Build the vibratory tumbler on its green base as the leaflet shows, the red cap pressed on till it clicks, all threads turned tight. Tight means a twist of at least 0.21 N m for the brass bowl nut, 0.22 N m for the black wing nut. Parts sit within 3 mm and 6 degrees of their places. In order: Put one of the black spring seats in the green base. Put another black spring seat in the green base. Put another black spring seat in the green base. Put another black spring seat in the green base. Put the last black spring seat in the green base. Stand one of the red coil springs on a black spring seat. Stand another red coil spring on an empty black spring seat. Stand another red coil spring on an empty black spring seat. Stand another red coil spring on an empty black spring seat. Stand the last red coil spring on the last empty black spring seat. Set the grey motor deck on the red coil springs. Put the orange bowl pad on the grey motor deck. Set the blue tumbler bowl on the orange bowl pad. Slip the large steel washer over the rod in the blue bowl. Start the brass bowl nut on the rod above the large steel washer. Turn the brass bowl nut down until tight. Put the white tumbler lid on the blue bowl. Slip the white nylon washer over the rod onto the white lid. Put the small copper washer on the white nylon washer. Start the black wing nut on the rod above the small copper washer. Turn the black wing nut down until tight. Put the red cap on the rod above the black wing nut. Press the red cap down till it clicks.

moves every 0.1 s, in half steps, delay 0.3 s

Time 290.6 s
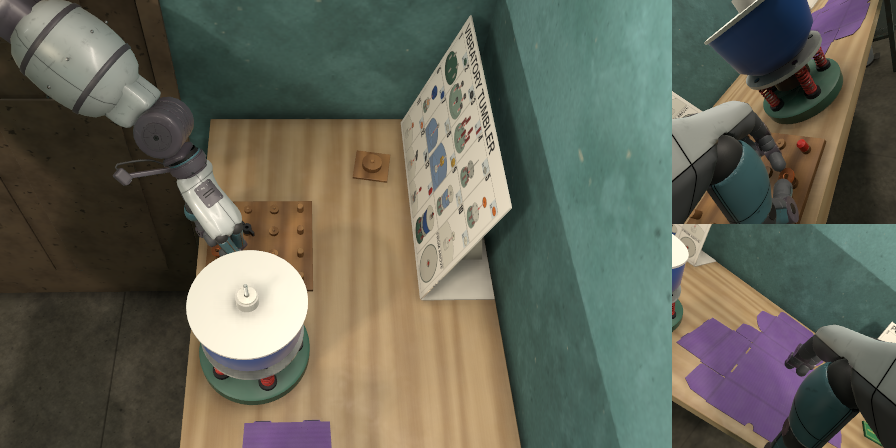C556 R447726273500600500600500507119t521486652i530630654m506630654e384727176 L457769412505600498427505569004t524460633i527426636m509446585e348657468

L516400463e496466501
L516398463e502466499
L517402457499500502500e509468497
L520410450
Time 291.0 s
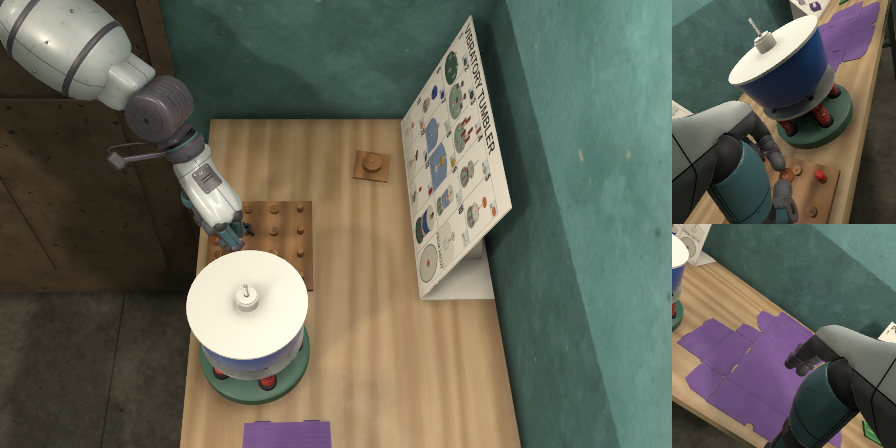C556 R447726273500600500600500507119t521486652i530630654m506630654e383726176 L459750406505600498427505568004t524460633i527427636m509445581e345651469

L527414439
L531430426
L534442416e560464476
L536446415e566460470
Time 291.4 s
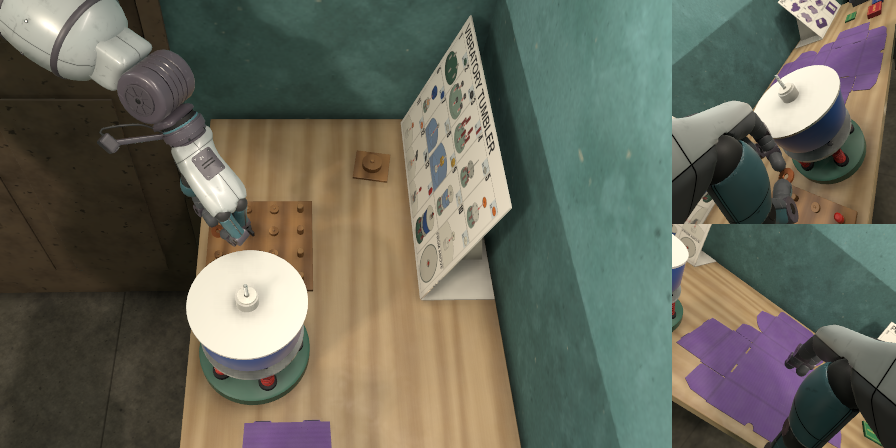C556 R447725273500600500600500507119t521486652i530630654m506630654e384727176 L464730395505600498427505568004t524460633i527427636m509445581e349645467

Re498498499 L533452420e559464470
L528462429e555468471
L523478440
L524478449
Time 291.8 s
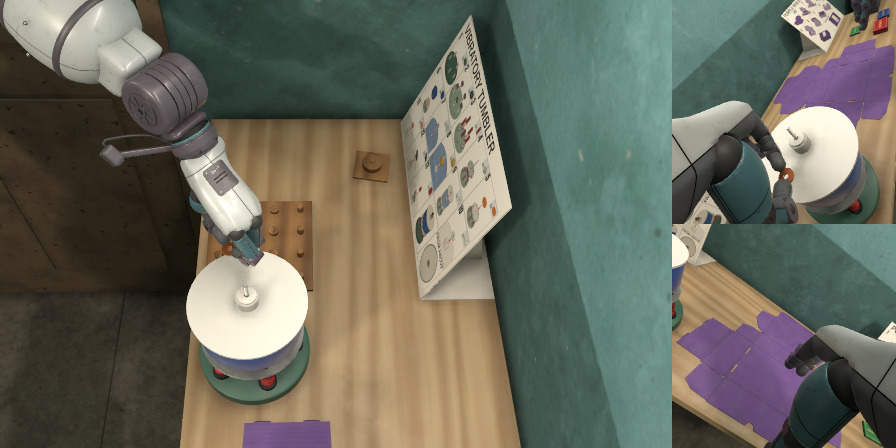C556 R448725273500600500600500507119t521486652i530630654m506630654e383726176 L471718378504600498427505568004t524460633i527427636m509445581e361637462

L514500462
L509510478
L505510491
hold
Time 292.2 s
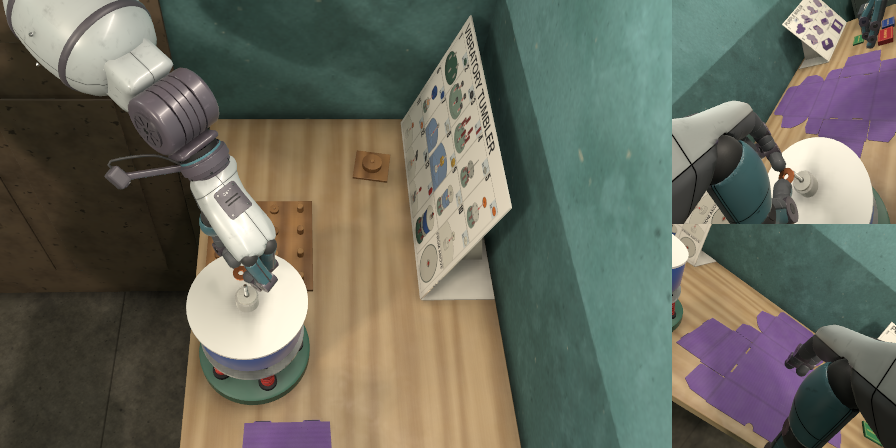C556 R447726273500600500600500507119t521486652i530630654m506630654e383726176 L476715367504600498427504568004t524460633i527427636m509445581e371633457

hold
hold
hold
L498502501
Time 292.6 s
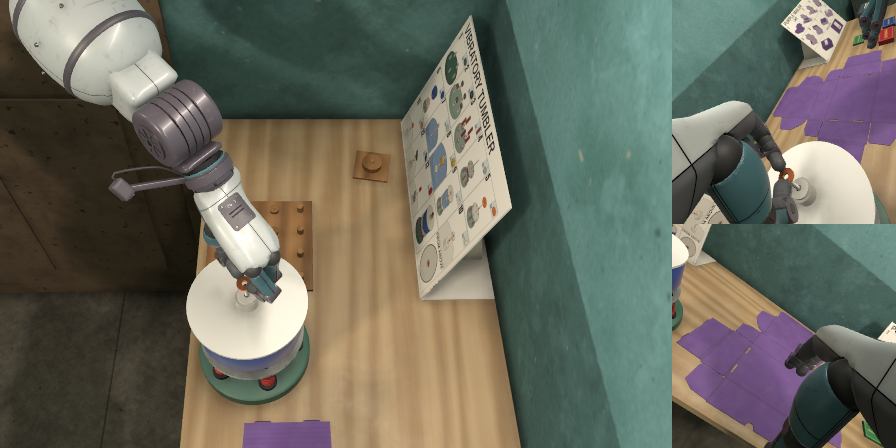C556 R447726273500600500600500507119t521486652i530630654m506630654e383726176 L476716365504600498427505568004t524460633i527427636m509445581e372634456

L495506503
hold
hold
hold
L502500501
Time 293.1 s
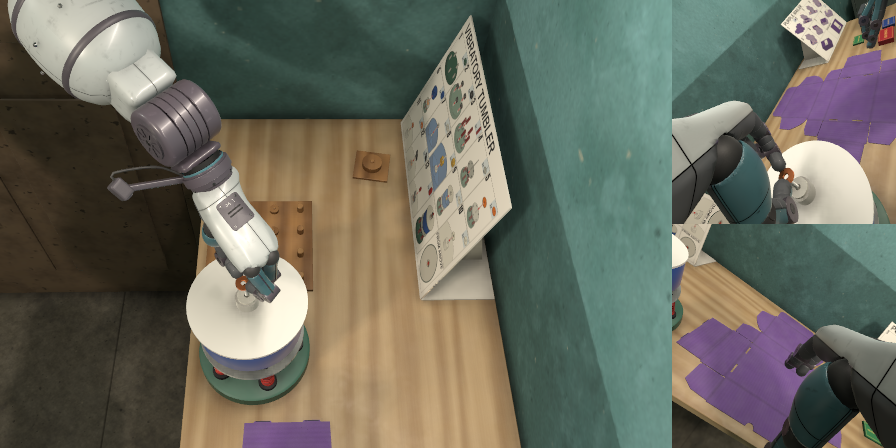C556 R447726273500600500600500507119t521486652i530630654m506630654e383726176 L476717366504600498427505568004t524460633i527427636m509445581e371634456

L504502501
L504504501
L502504501
L502504499
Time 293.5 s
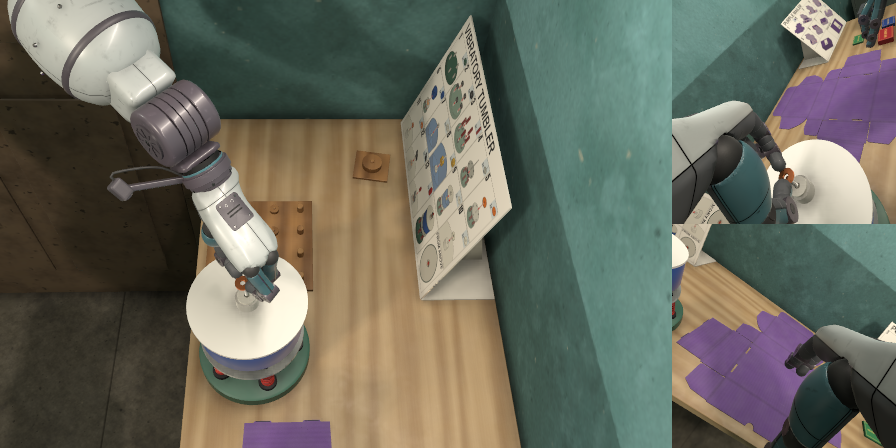C556 R447726273500600500600500507119t521486652i530630654m506630654e383726176 L476717366504600498427505568004t524460633i527427636m509445581e371634456

L502506499
L502506501
L500506500
L500504500
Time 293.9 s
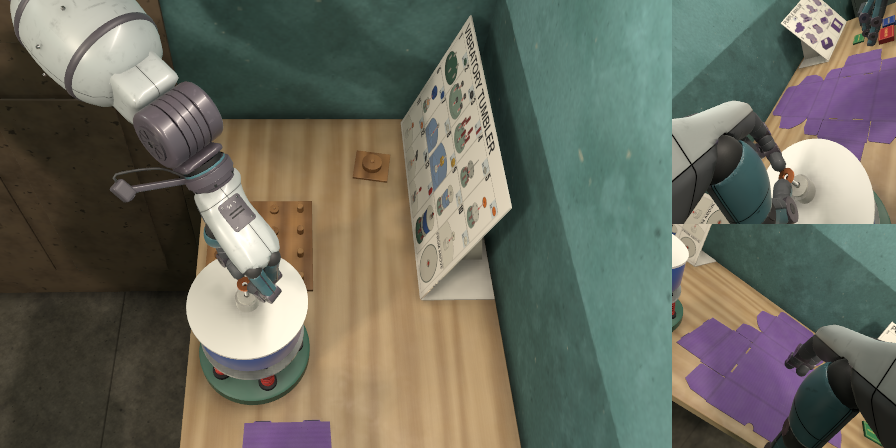C556 R447726273500600500600500507119t521486652i530630654m506630654e383726176 L476718366504600498427505568004t524460633i527427636m509445581e372635456

hold
hold
hold
L500514500
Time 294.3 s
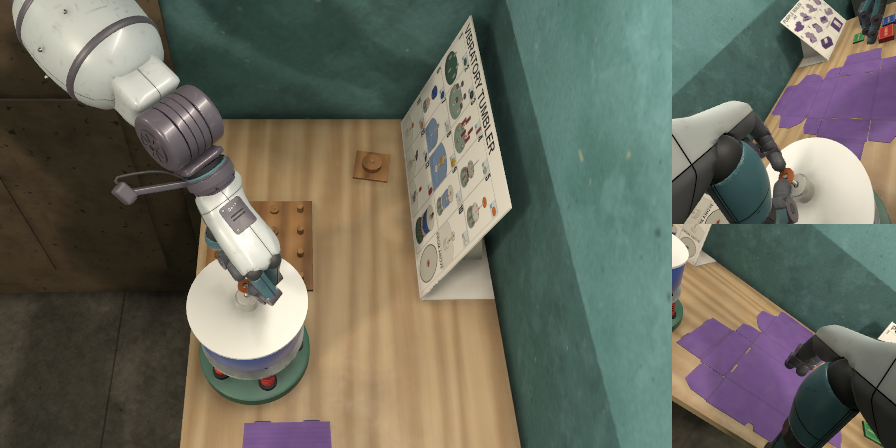C556 R447726273500600500600500507119t521486652i530630654m506630654e383726176 L476719366504600498427505568004t524460633i527427636m509445581e372635456

L498528499
L498532501e507504496
L499524502
L500512500
hold
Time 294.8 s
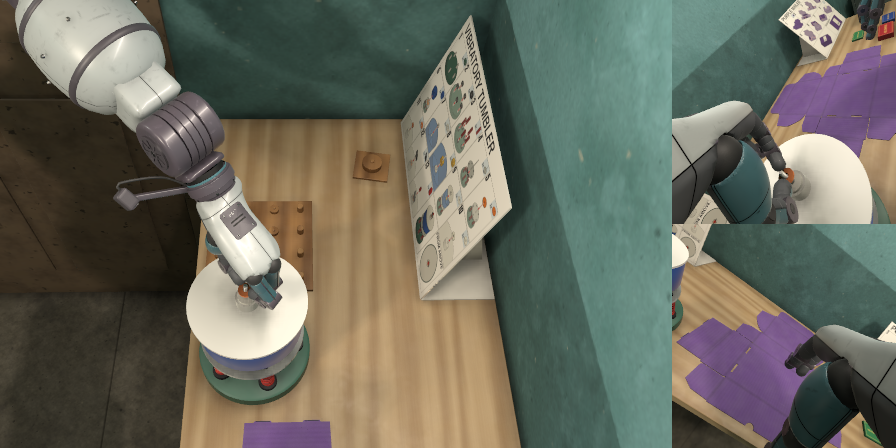C556 R447726273500600500600500507119t521486652i530630654m506630654e383727176 L476723366504600498427505568004t524460633i527427636m509445581e373636456

hold
hold
Lt501498499
Lt500499500i500501500
Lt500501500i500499500
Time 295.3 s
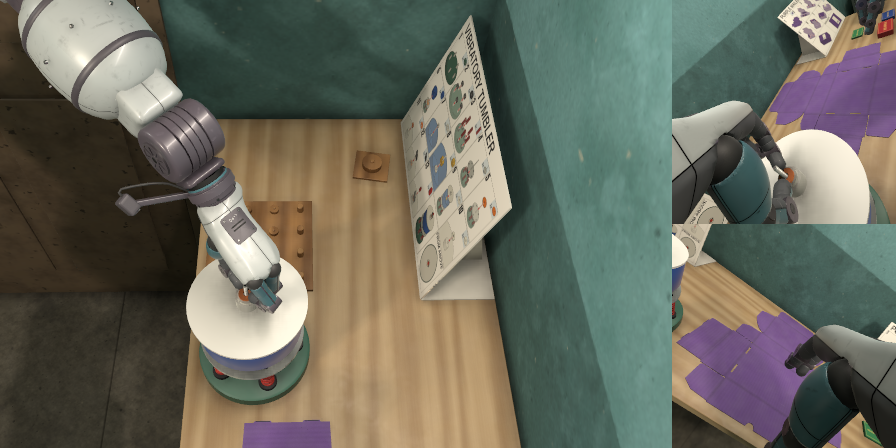C556 R447726273500600500600500507119t521486652i530630654m506630654e383727176 L476725366505600498427505568004t524460633i527427636m509445581e373636456

hold
Lt500502500i500498500
Lt500502500i500497500m500500501
Lt500505500i499493500m500501506
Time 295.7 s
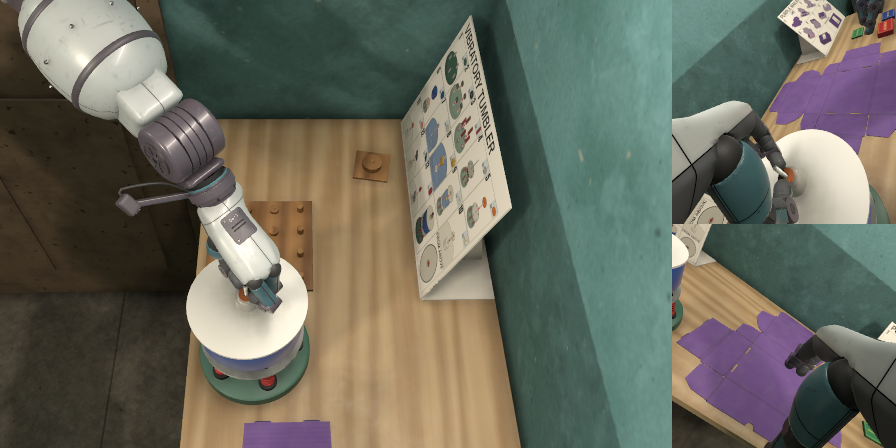C556 R447726273500600500600500507119t521486652i530630654m506630654e383727176 L476725366504600498427505568005t524461633i527426636m509445581e373636456

Lt500506500i499493499m500501509
Lt500503500m500501509
Lm500500506
L500498500i500499500
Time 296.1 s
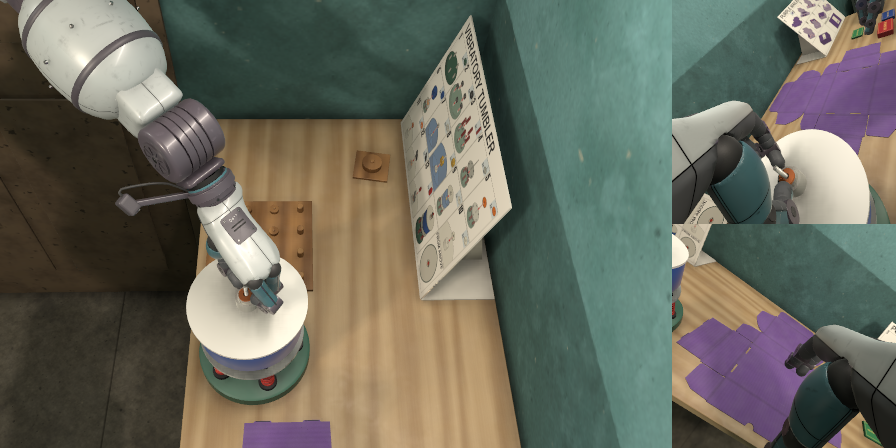C556 R447726273500600500600500507119t521486652i530630654m506630654e383727176 L476725366504600498427505568012t524466633i526420635m509446586e373636456

L500484500m500500502
L500466500m500500501
L500452500
L501448498
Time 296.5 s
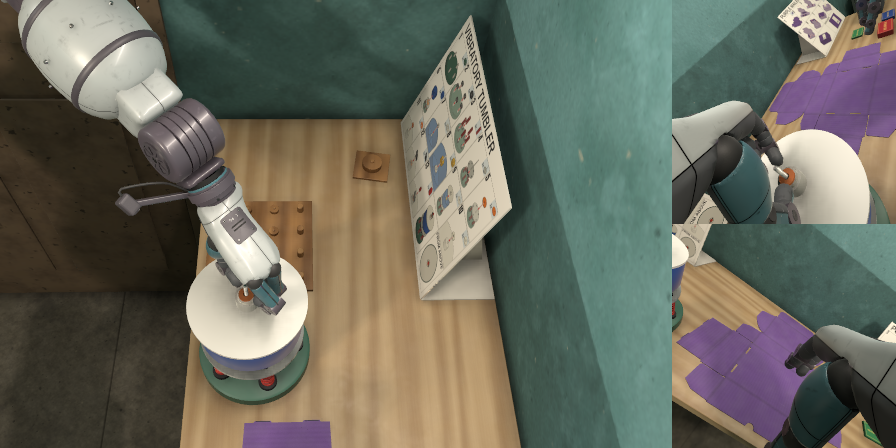C556 R447726273500600500600500507119t521486652i530630654m506630654e383727176 L476724366504600498427505568014t524466633i526417635m509446592e373636456

L500460500e494480500
L500472500e496482499
Le498492499
hold
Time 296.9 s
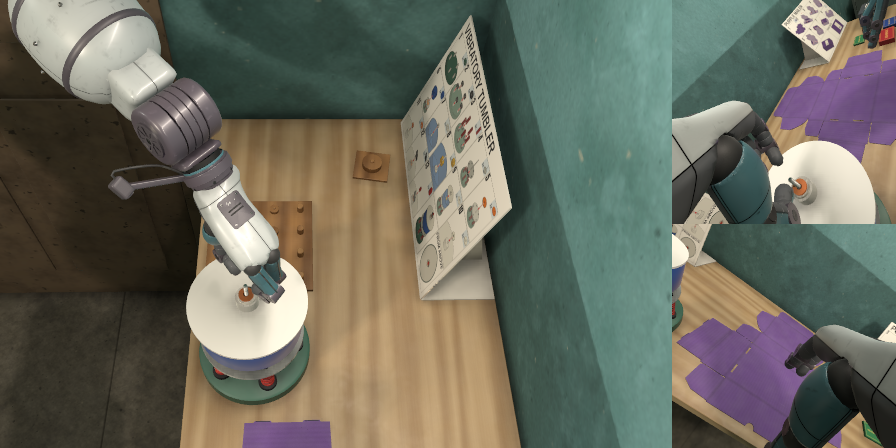C556 R447726273500600500600500507119t521486652i530630654m506630654e383727176 L476714366505600498427505568014t524466633i526417635m509446593e371633456

L500500500
L500500500
Li500500501
Lt500503505i499495507m500500505
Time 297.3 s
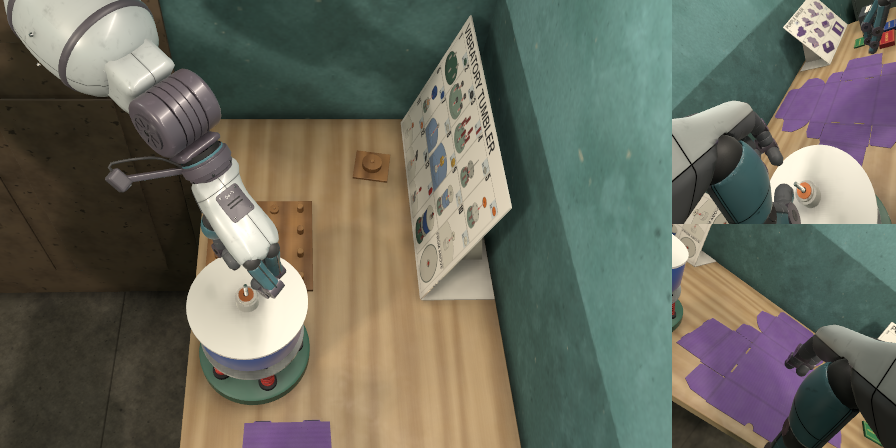C556 R447726273500600500600500507119t521486652i530630654m506630654e383726176 L476712366504600498427505568014t524466633i526417635m509446593e371632456

Lt500516516i500481518m499497525
Lt501533519i503465518m498472550
Lt501538514i505463510m500433554
Lt499530504i507474501m501436535
Lt497515499i506489499m503452511
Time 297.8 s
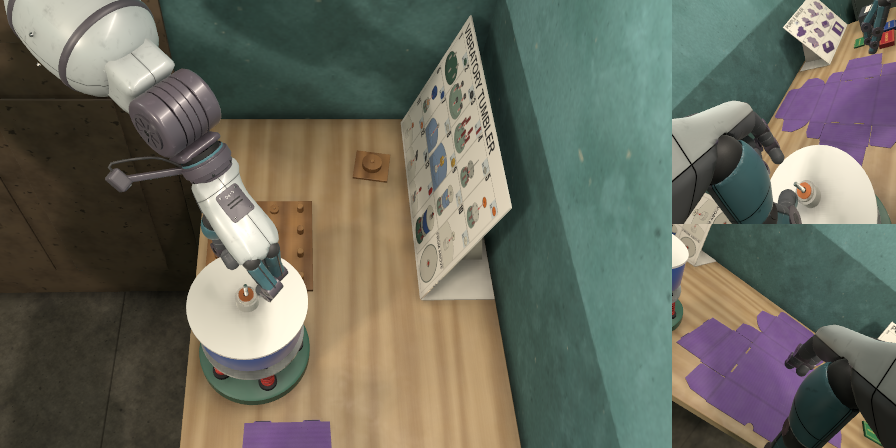C556 R447726273500600500600500507119t521486652i530630654m506630654e383726176 L476712366504600498427505568042t524482648i525397653m507442620e371632456

Lt497507498i504496499m501479500
Lm501490499
hold
L499498502500498500500t500494501i500502500m500502500
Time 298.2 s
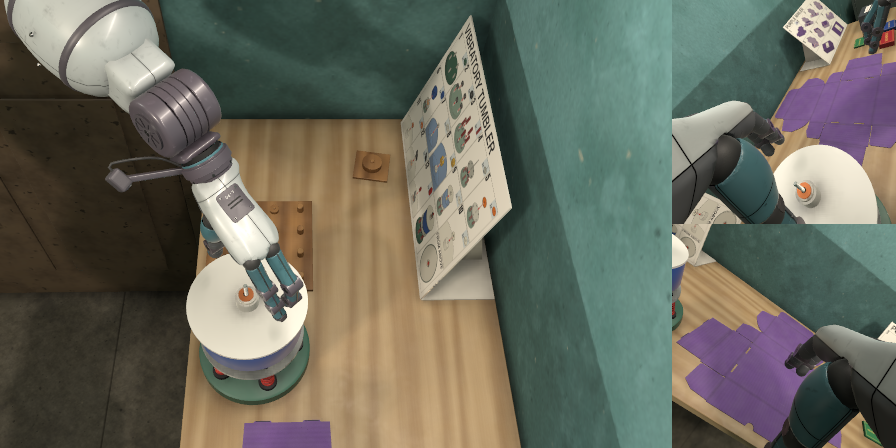C556 R447726273500600500600500507119t521486652i530630654m506630654e383726176 L476712366504600498427505568119t522511653i533371654m509373655e371632456

L500488506500494500500t500490501i500504500m500507500
L497480516500488500500t500488501i500507500m500510500
L494486532500478500500t499489500i501506498m500511500
L492502546502468501500t499489500i501504498m500511500
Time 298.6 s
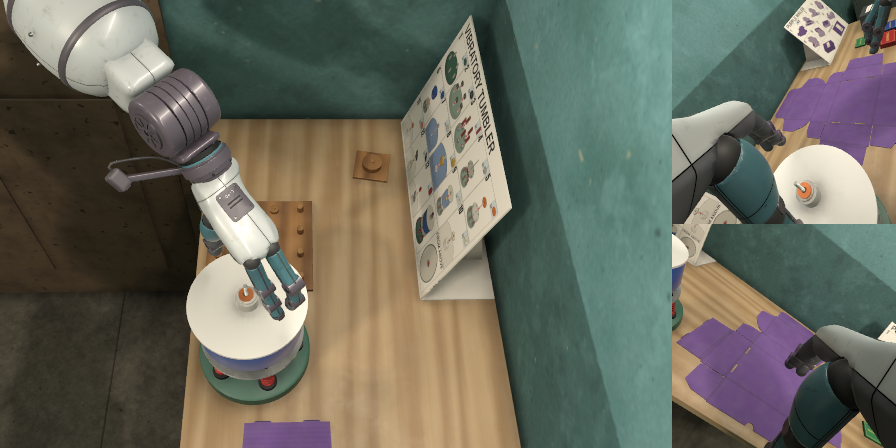C556 R447726273500600500600500507119t521486652i530630654m506630654e383726176 L476711366504600498426505567111t522507653i533378656m509373654e370632457

L492518552501462502500t500489500i500504499m500511500
L493526550502460501500t500489500i500506500m500511500e472522517
L492532552502460501500t500489500i500510500m500511500e471534518
L492532552500462500500t500490500i500511500m500511500
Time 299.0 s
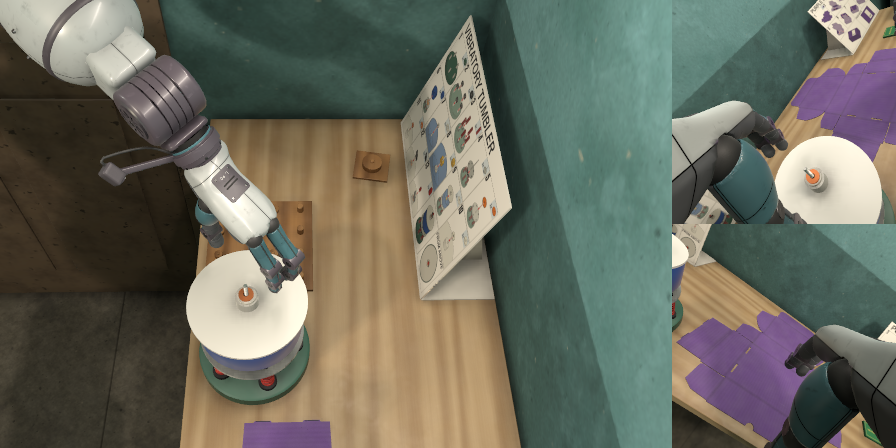C556 R447726273500600500600500507119t521486652i530630654m506630654e383726176 L475711375504600499413504550087t521493653i534385655m509387654e364632460

L492530552500462500500t500490500i500511500m500511500
L490538553502460501500t500492500i500511500m500511500
L492540552502460501500t500492500i500511500m500511500
L493544550502462501500t500492500i500511500m500511500
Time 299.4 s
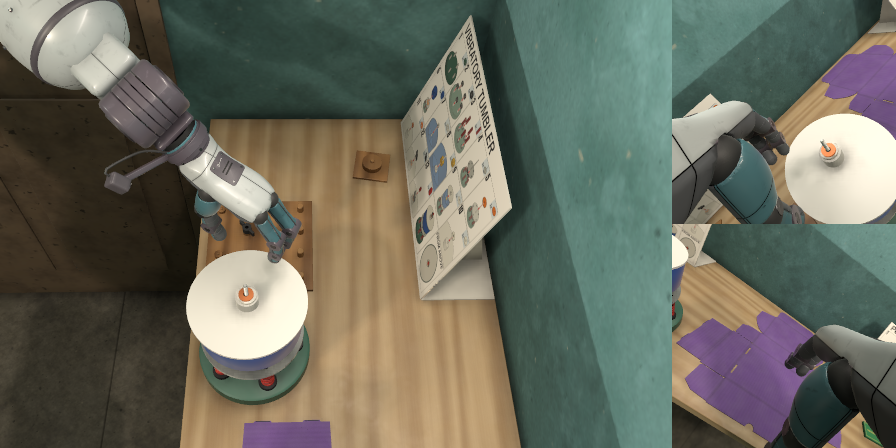C556 R447726273500600500600500507119t521486652i530630654m506630654e383726176 L473718386504600500403504523061t521481653i534397655m509401654e358638463

L492554552501462502500t500491500i500511500m500511500
L491562551501462502500t500491500i500511500m500506500e502516501
L492566552502462501500t500492500i500506500m500505500e507516498
L493566550502462501500t500497500i500506500m500504500e509520499
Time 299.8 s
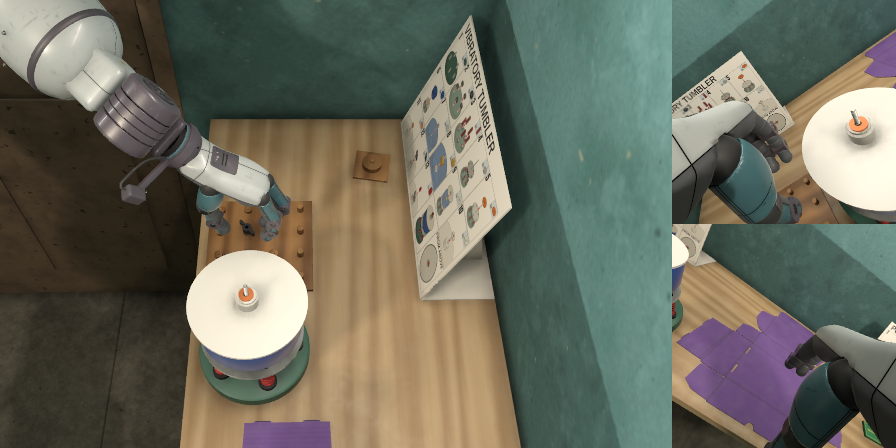C556 R447726273500600500600500507119t521486652i530630654m506630654e383726176 L471727398502600500400502494038t521471653i534411655m509414654e356643465

L492566552502460501500t500501500i500502500m500501500e511522497
L491570551501460502500t500497499i500504499m500502499e514526496
L493566550502462501500t500498500i500502500m500501500e516520495
L491566550502464501500t500497500i500502500e516520495
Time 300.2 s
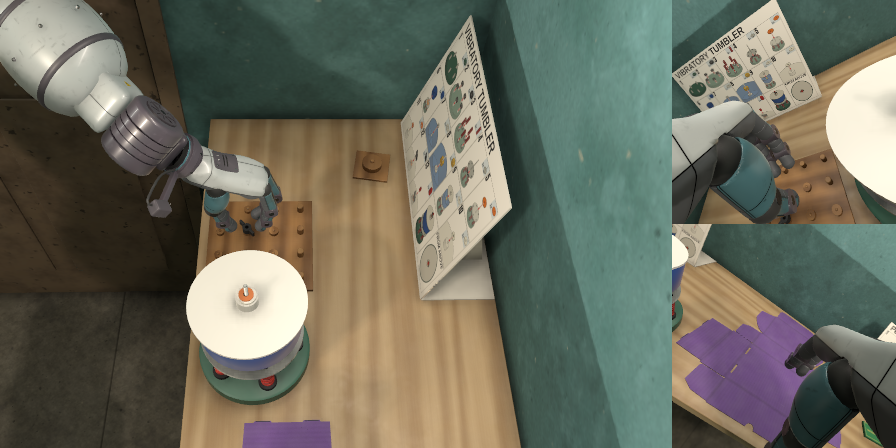C556 R447726273500600500600500507119t521486652i530630654m506630654e383727176 L470742409501600501406501465025t521465653i534419655m509420654e357647465

L492560546502468501500t500496499i500502500m500502500e516518495
L495550538500472500500t499500500i500499500m500501500
L496546528500478500500t500501500i500499500m500499500
L496542520502484501500m500499500
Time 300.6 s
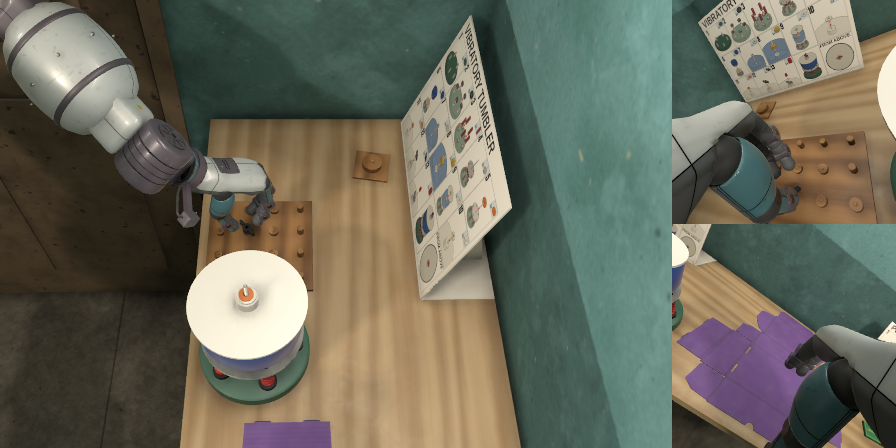C556 R447726273500600500600500507119t521486652i530630654m506630654e384727176 L468755419500600501419501442020t521462653i534422655m509421654e360651464

L499534510502492501500
L499526504
L499512502500498500500
hold
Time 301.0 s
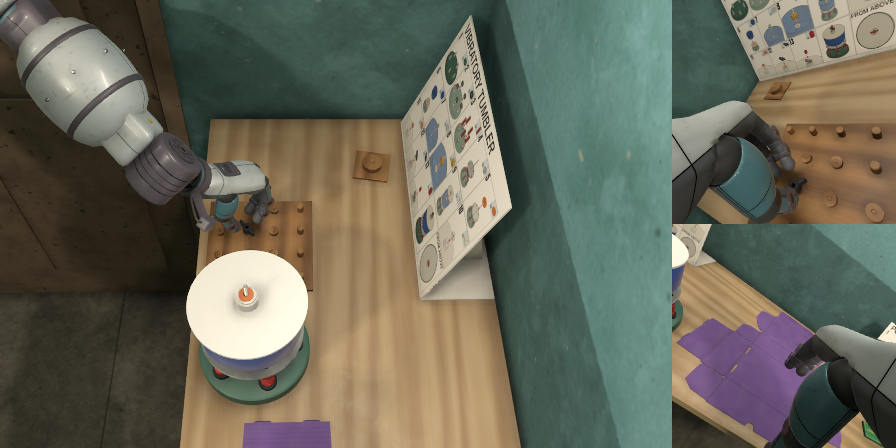C556 R447726273500600500600500507119t521486652i530630654m506630654e384727176 L467764424500600501427501432022t521463653i534421655m509421654e363655462

hold
hold
L500510500
L500518500
L500520500
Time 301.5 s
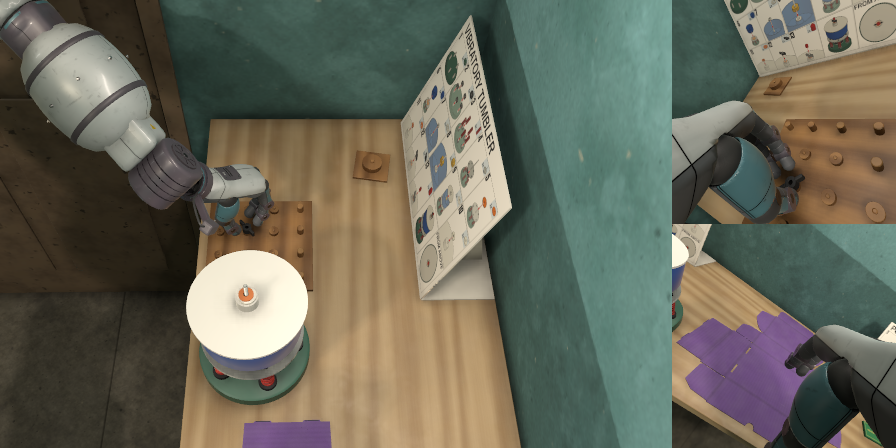C556 R447726273500600500600500507119t521486652i530630654m506630654e384727176 L467766424500600501427501431022t521463653i534421655m509421654e363655462

L501514498e510498495
L501508498e507496496
L500502500
hold
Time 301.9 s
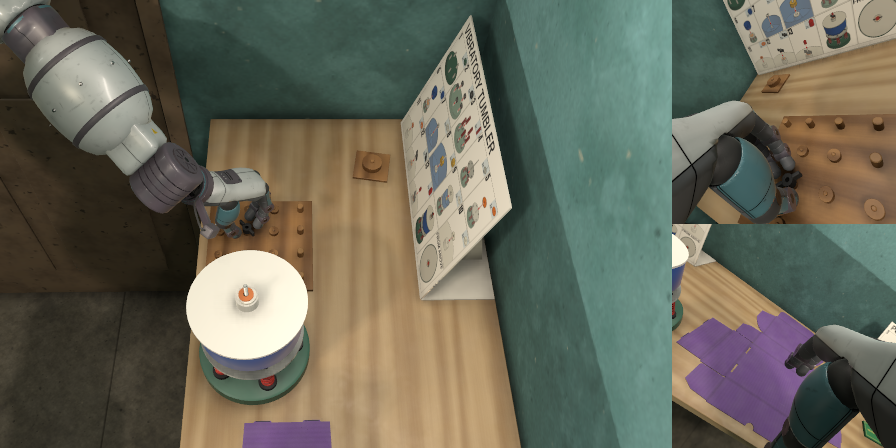C556 R447726273500600500600500507119t521486652i530630654m506630654e384727176 L467769424500600501427501432022t521463653i534421655m509421654e364656462

hold
Lt500499500i500502500m500501500
Lt500495500i500505500m500505500
Li500505500
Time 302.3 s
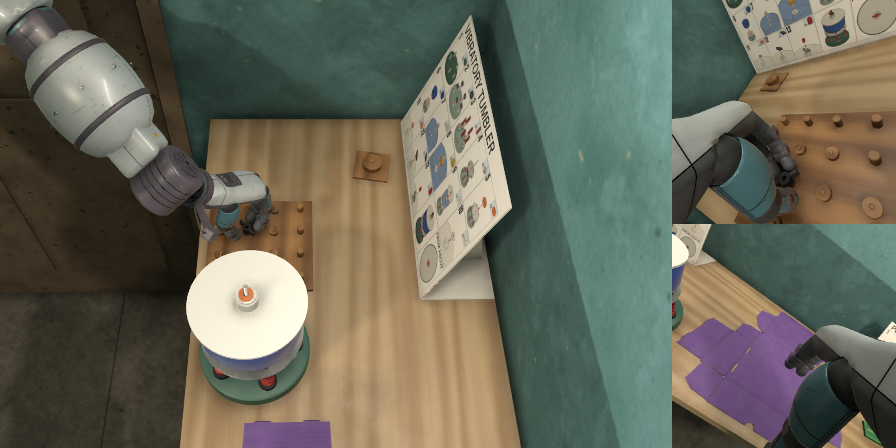C556 R447726273500600500600500507119t521486652i530630654m506630654e383727176 L467770424500600501427501432022t521463653i534421655m509421654e365656461

Lt500496500i500505500m500505500
Lt500496500i500505500m500505500
Lt500496500i500506500m500505500
Lt500501500i500501500m500505500
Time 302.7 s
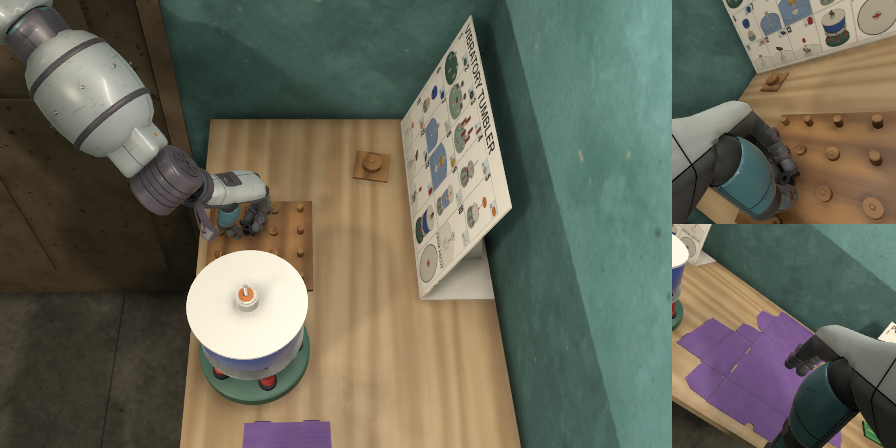C556 R447726273500600500600500507119t521486652i530630654m506630654e383727176 L467770424500600501427501432012t521459653i534426655m509426654e365656461

Lt500497499i499503499m500501499
Lt501489497i499505498m500503498
Lt502483495i498508497m499505497
L500496500
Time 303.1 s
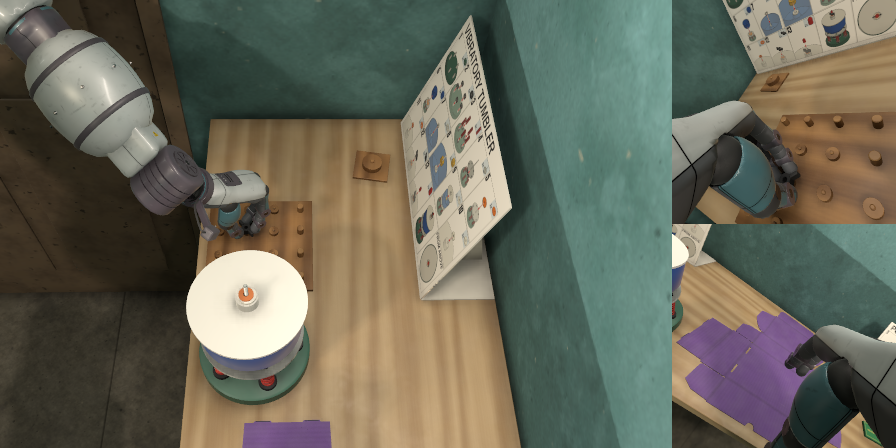C556 R447726273500600500600500507119t521486652i530630654m506630654e383727176 L467769424500600501427501432009t521459653i534428655m509430655e365656461

L500480500i498509497m499506497
L501462496500502500500t501489497i499508497m500505498
L503446484500508500500
L505438470500514500500e491478503
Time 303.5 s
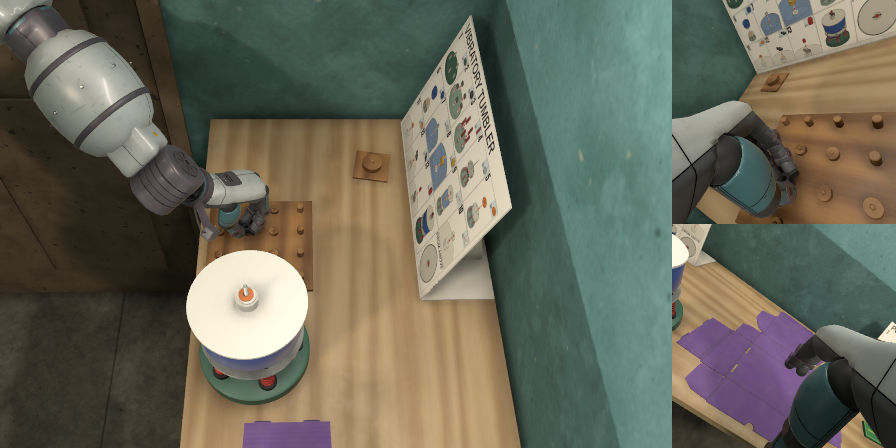C556 R447726273500600500600500507119t521486652i530630654m506630654e383727176 L467768424500600501427501432006t522456653i533428655m508430654e364656462

L506428452500522500500m500504498e493472502
L508422440500530500500e493470502
L506420433499532502500e496472501
L506418431499532502500t501486496i498508498m499505498e498472499
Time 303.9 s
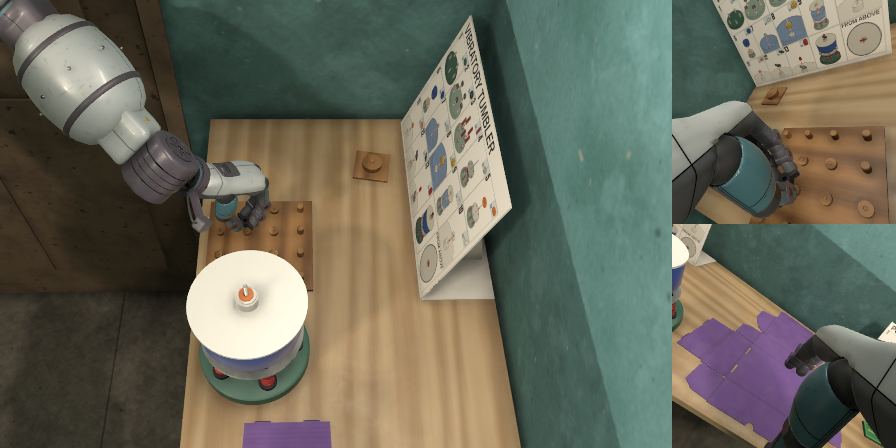C556 R447725273500600500600500507119t521486652i530630654m506630654e383726176 L468755418501600501421501439006t521456653i534429655m509430654e361651463

L508418431500532500500t501484495i498509497m499506498e501470498
L510420432500534500500t501483494i498510496m499506497e506470495
L509420430498534501500i498511496m500507497e506470495
L510422428498534501500e508472494
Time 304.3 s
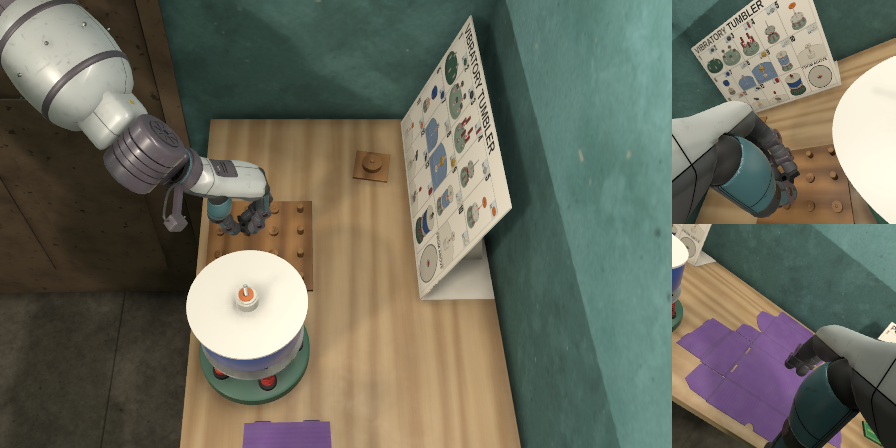C556 R447726273500600500600500507119t521486652i530630654m506630654e383726176 L469738404501600502409501460006t521456653i534428655m509430654e361645463

L510430426498536499500e516470488
L510440426500536500500
L508448427500534500500
L507454429498534501500
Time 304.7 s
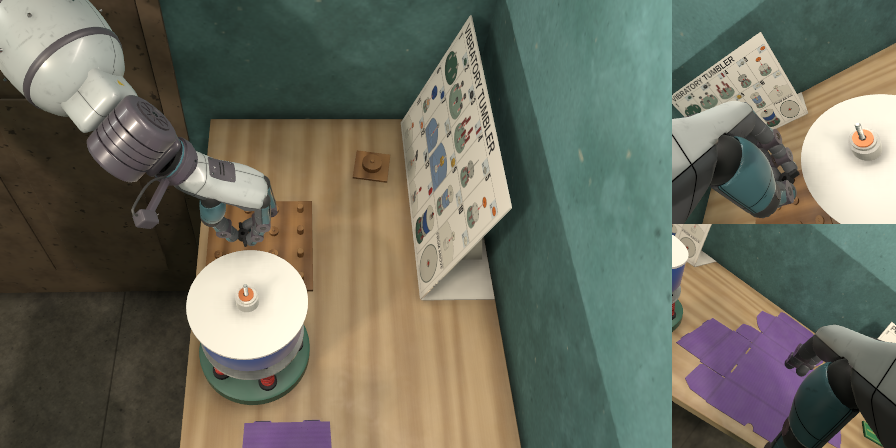C556 R447726273500600500600500507119t521486652i530630654m506630654e383726176 L471721388501600502401501484006t521455653i534429655m509430654e363639461

L507464435498530501500e524476484
L508474446498526499500
L507486456498522499500t502486496i498509497m499505498
L504498468499516502500t502488496m500504498
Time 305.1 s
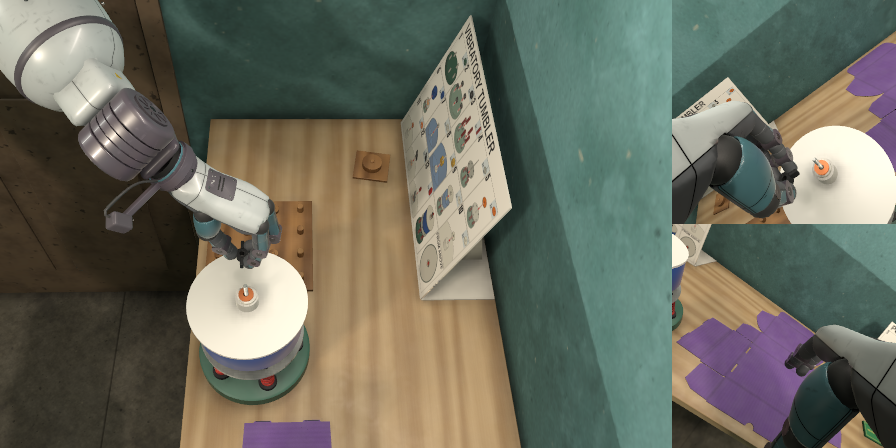C556 R447726273500600500600500507119t521486652i530630654m506630654e383726176 L473712373501600502400501509006t521455653i534429655m509430654e368634458

L502504480500510500500t501489497i498508497
L502510488498506499500m500504498
L499510496
hold
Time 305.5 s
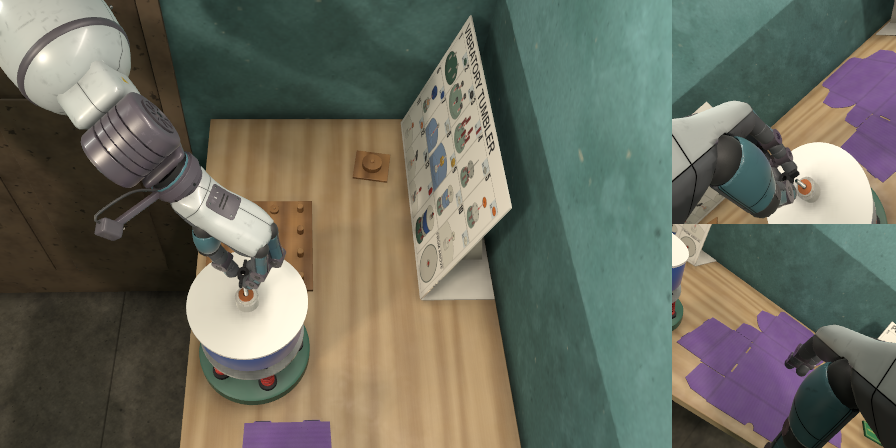C556 R447726273500600500600500507119t521486652i530630654m506630654e383726176 L474710366501600502402501522006t521456653i534428655m509430654e372632455

hold
hold
L502504501
L502506501
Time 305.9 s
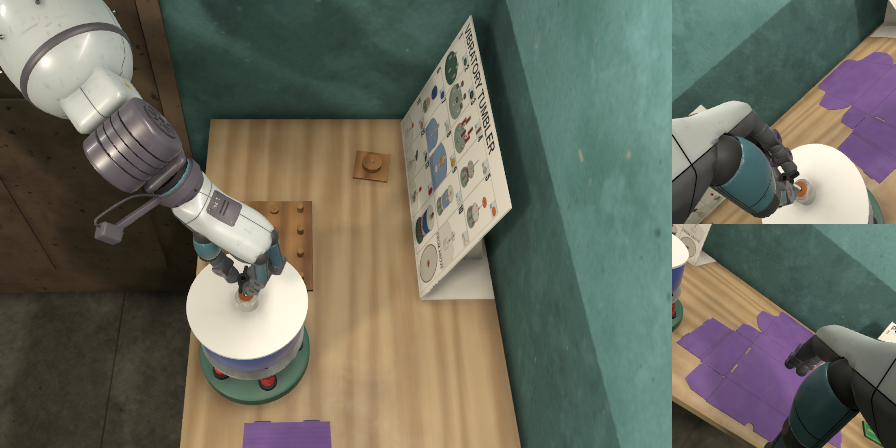C556 R447726273500600500600500507119t521486652i530630654m506630654e383726176 L474711365501600501403501523006t521456653i534429655m509430654e372633455

L502506501
hold
hold
hold
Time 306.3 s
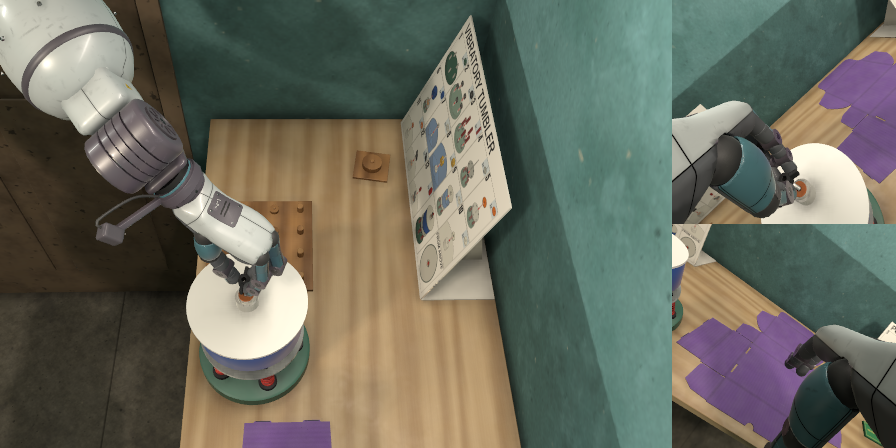C556 R447726273500600500600500507119t521486652i530630654m506630654e383726176 L474712365501600501403501523006t521456653i534429655m509430654e373633455

L500500500501500498500
hold
L500508500
L501516498
L501520498e504504499
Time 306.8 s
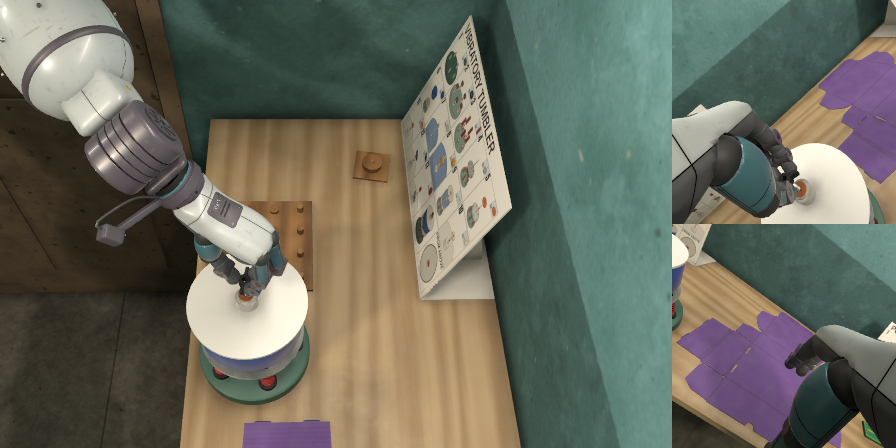C556 R447726273500600500600500507119t521486652i530630654m506630654e383726176 L474712365502600501403501522006t521456653i534429655m509430654e373634455

L500520500e505502497
L499520502e502502499
L500516500e502502499
L498512499e502502499
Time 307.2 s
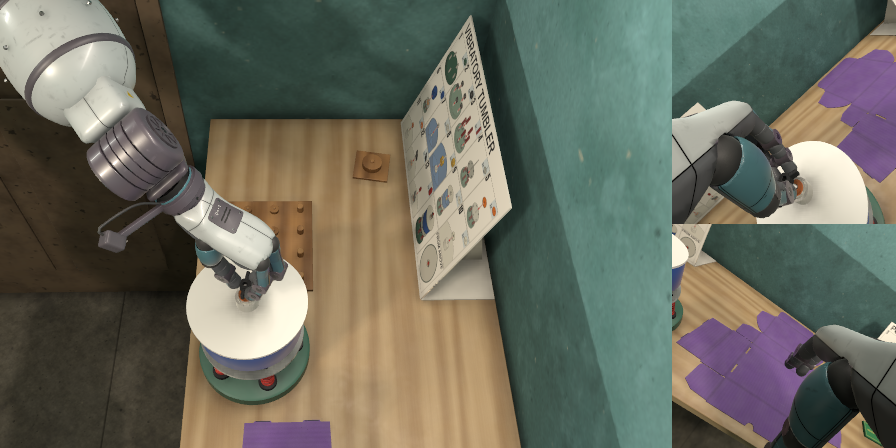C556 R447726273500600500600500507119t521486652i530630654m506630654e383727176 L474716365502600501403501523006t521456653i534429655m509430654e374635455

Le502504499
hold
hold
L500498500500526500500t502486496i499509497
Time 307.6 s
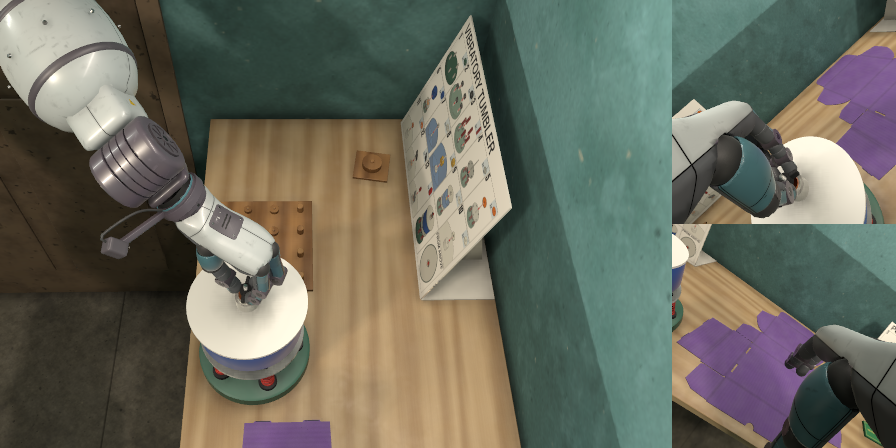C556 R447726273500600500600500507119t521486652i530630654m506630654e383726176 L474719365502600501403501523006t521456653i534429655m509430654e374635455

L499498502500552500500t502487496
L499498502500558500500t502485495m500505498
L500500500500556500500t502484495i498510497m499506498
L500500500498556501500t502484494i497511496m499507497
